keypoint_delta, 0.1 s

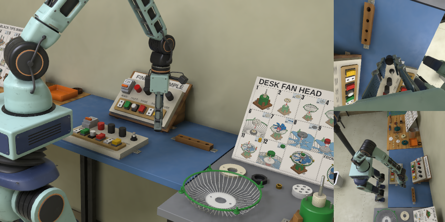R 0 602 1492, 0 100 0, -7 0 -100, 24. Base. Camera 704, 2 35 94, 100 -5 0

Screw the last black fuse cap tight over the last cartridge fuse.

R481499503494500475508500525
